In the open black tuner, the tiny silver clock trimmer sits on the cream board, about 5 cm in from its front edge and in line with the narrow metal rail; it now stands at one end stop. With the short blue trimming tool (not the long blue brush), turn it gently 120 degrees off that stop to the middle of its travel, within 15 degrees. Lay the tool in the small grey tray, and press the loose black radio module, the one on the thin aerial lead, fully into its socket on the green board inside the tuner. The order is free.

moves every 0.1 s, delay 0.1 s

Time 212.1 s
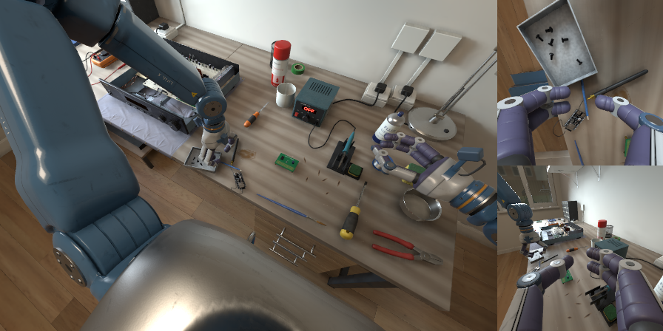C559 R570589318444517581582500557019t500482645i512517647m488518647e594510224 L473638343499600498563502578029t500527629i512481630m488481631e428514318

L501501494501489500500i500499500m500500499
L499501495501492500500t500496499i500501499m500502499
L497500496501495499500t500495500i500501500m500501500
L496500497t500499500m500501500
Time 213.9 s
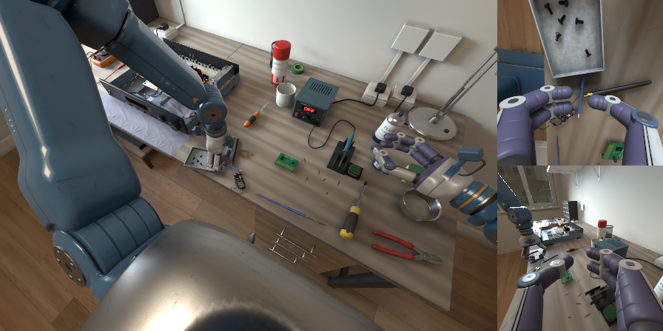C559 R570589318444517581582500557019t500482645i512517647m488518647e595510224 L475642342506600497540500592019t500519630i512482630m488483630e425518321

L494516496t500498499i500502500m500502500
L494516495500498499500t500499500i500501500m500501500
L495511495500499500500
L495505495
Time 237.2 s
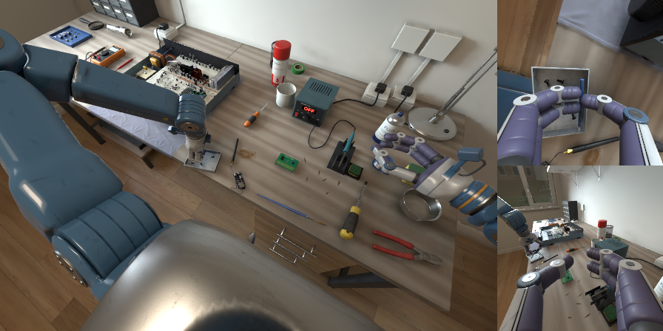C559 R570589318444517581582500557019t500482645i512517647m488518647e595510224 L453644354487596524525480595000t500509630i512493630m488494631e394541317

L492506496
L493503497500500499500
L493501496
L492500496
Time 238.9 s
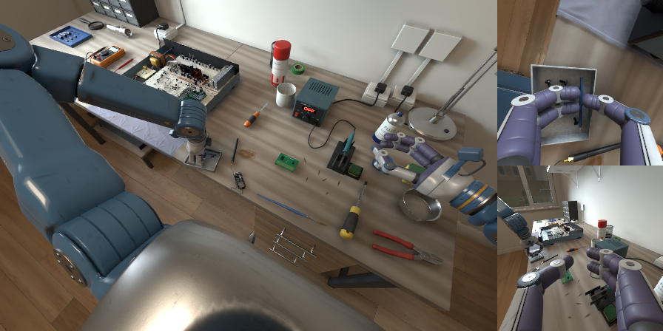C559 R570589318444517581582500557019t500482645i512517647m488518647e595510224 L453647354488596524525480595004t500512630i512491630m488491631e396542318

Lt500503499m500496500
hold
Lt500499500i500499500
hold
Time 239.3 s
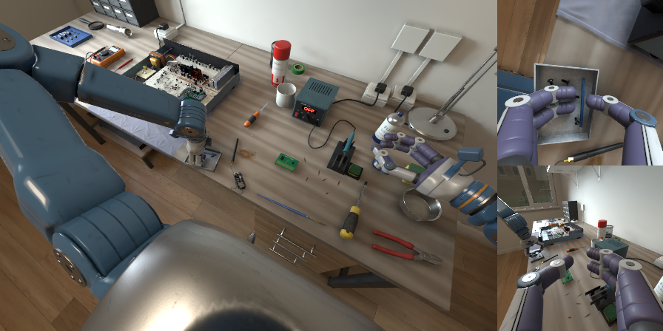C559 R570589318444517581582500557019t500482645i512517647m488518647e595510224 L453647354488596524525480595013t500516629i512487630m488486631e396541319

hold
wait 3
L492495496i500499500
L492492496t500502500i500497500m500497500
L493488496
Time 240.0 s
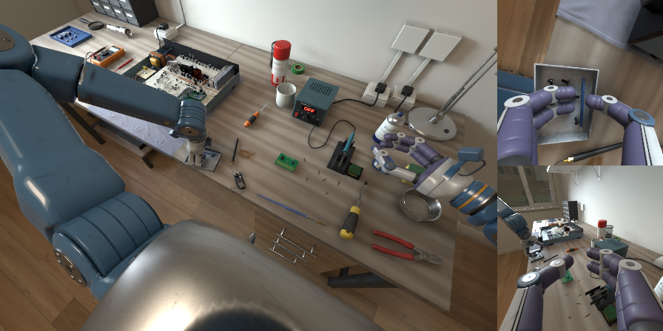C559 R570589318444517581582500557019t500482645i512517647m488518647e594510224 L453646354488596524525480595012t500515630i512486631m488486631e396542318

L494485496t500504500i500496500m500496500
L495484496
L496485496
L495490496
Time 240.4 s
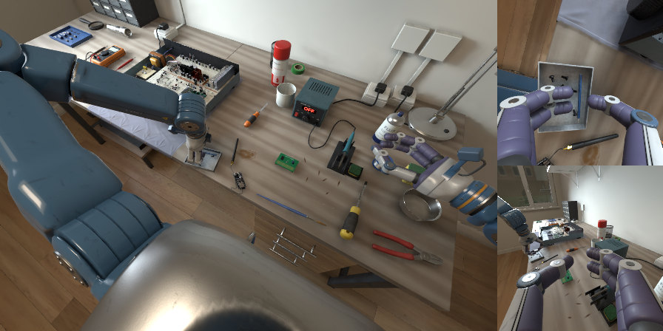C559 R570589318444517581582500557019t500482645i512517647m488518647e595510224 L454641354488596524525480595020t500519630i512482631m488482631e394541316

hold
hold
hold
hold
L499494500503502499500t500501500
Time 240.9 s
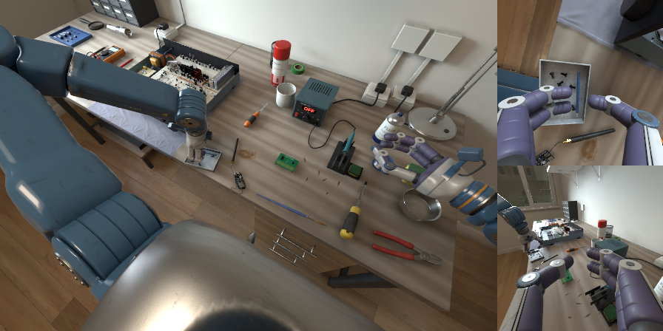C559 R570589318444517581582500557019t500482645i512517647m488518647e595510224 L455639354488596524525480595021t500519629i512481631m488482631e395538316

L507489505507506498500t500502500i500499500m500498500
L517483509512510497500
L525480511514514495500t500502500i500498500m500498499
L531479509514517494500
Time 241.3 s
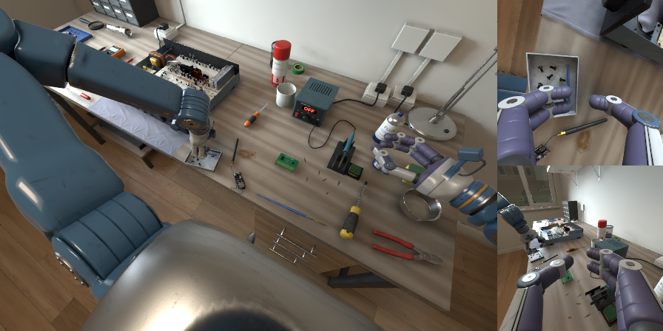C559 R570589318444517581582500557019t500482645i512517647m488518647e595510224 L460636358493594534531470590023t500521629i512481631m488480631e401530316

L534480506512518493500t500502500i500498500m500498500
L537484501509520493500i500498500
L538488496506521494500t500502500i500498500m500498500
L537493490503523496500i500498500
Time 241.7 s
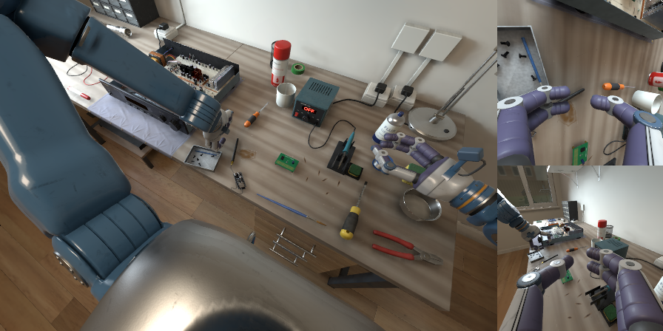C559 R570589318444517581583500557019t500482645i512517647m488518647e595510224 L477628361512587549549452573027t500523629i512479631m488479631e417516315

L535498484500523498500t500502500i500498500m500498500
L529503480497522501500m500498500
L522507476494521504500t500502500i500498500m500498500
L514511473491520507500m500498500
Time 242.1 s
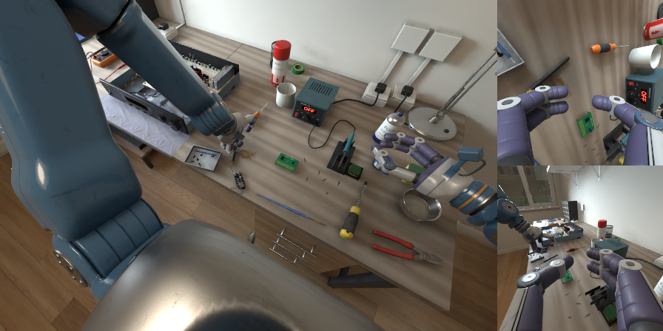C559 R570589318444517581583500556019t500482645i512517647m488518647e594510224 L493627355528586543569451554031t500525629i512476631m488477631e438505311

L507513472490518508500t500502500i500498500m500498500
L501511477492512508500
L496509483494508507500
L495507486494506506500
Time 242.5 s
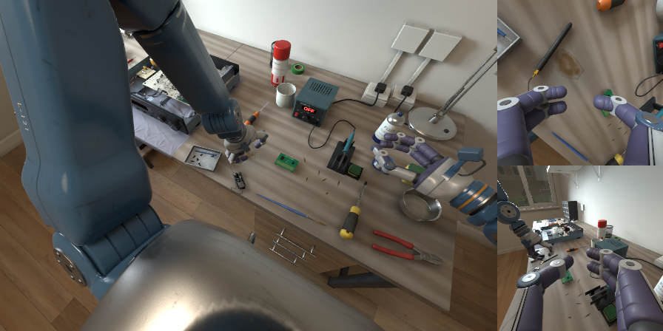C559 R570589318444517581582500557019t500482645i512517647m488518647e594510224 L497633344526593525585466540035t500526629i512475631m488474631e456502307

Re498506519 L496506488495504504500e523509506
L498505492497502502500e520509505
L500502495e516510505
L501499497500500500500
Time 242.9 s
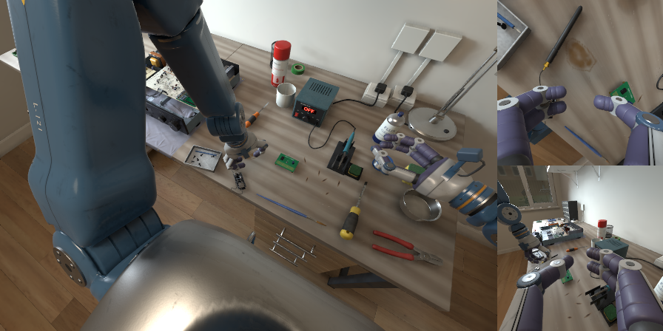C559 R570589318444517581582500557019t500482645i512517647m488518647e594510224 L495636339520596517590475537036t500527629i512474631m488474631e461503306

hold
hold
L501501497
L501501496500500500500
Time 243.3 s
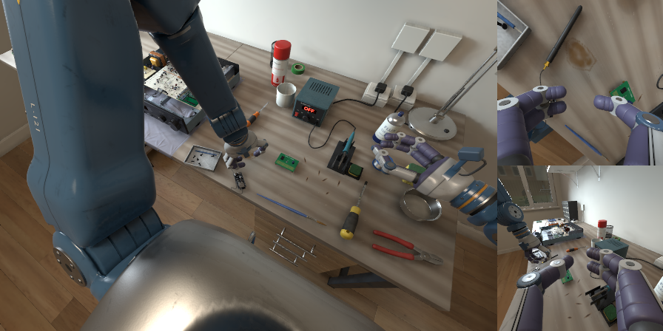C559 R570589318444517581582500557019t500482645i512517647m488518647e594510224 L495635340520597517590475537036t500527629i512474631m488474631e460502306

L502502492498501500500
L502504488496503501500
L501506484494504503500
L498506481493504505500
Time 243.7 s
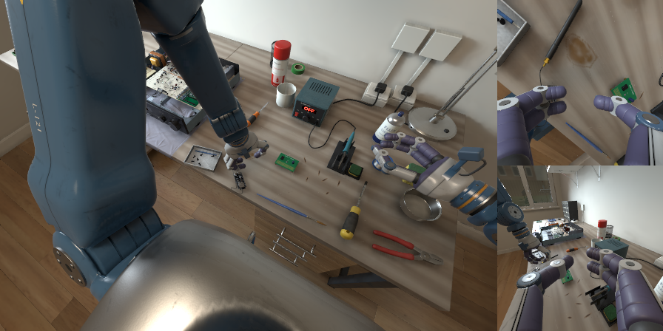C559 R570589318444517581582500557019t500482645i512517647m488518647e595510224 L496636337520597513591477535036t500527629i512474631m488474631e464502305

L493506480493504508500
L488506482494504510500
L486505486495503511500
L487503490496501509500
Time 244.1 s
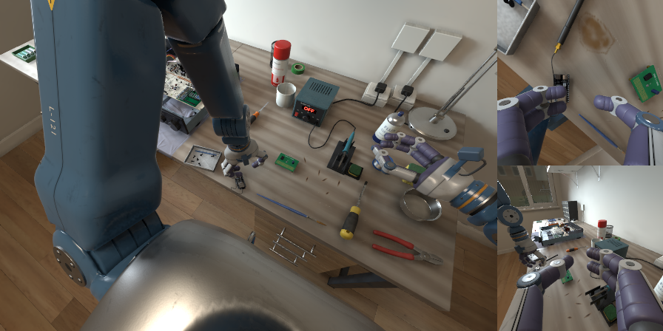C559 R570589318444517581582500557019t500482645i512517647m488518647e594510224 L492638331510599504594489532036t500527629i512474631m488474631e470503303

L491501494498500506500
L496500497499500503500
hold
hold
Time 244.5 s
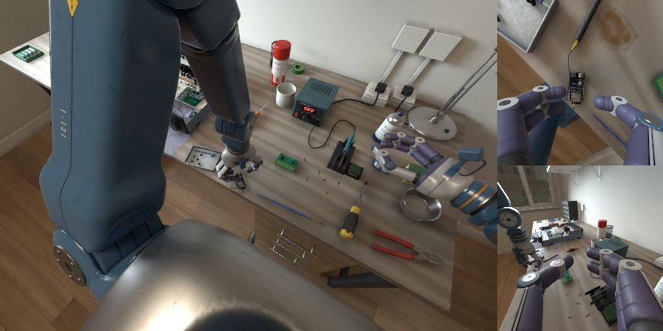C559 R570589318444517581582500557019t500482645i512517647m488518647e594510224 L488639328500600500595500531036t500527629i512474631m488474631e474503302

hold
hold
L502500498
hold
hold
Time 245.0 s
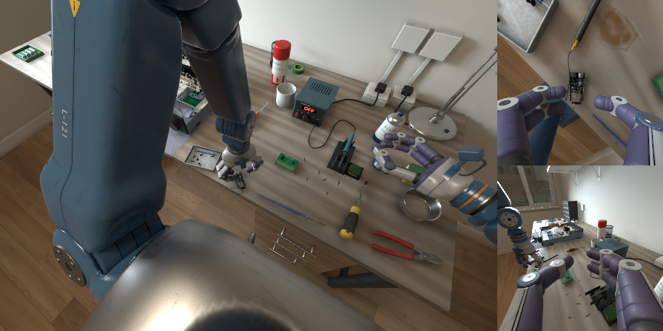C559 R570589318444517581582500557019t500482645i512517647m488518647e595510224 L489639328500600500595500531036t500527629i512474631m488474631e474504301

hold
hold
L503505498500499500500
L507511498500498500500
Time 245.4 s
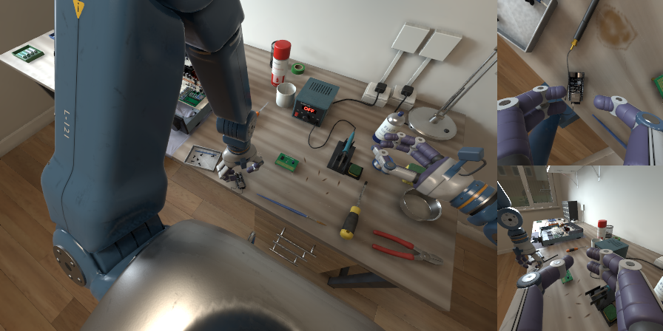C559 R570589318444517581582500557019t500482645i512517647m488518647e595510224 L489640328500600500595500531036t500527629i512474631m488474631e476504301

L507513498
L506511498
L503509497
L501507497500500499500
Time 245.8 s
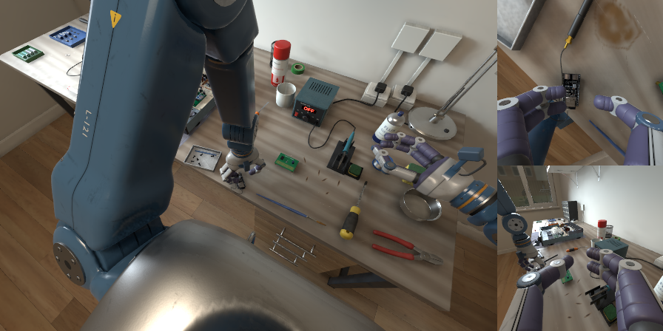C559 R570589318444517581582500557019t500482645i512517647m488518647e594510224 L491644329499600499595501532036t500527629i512474631m488474631e480508303

L501505496
L500504496
L498502495
L496501495
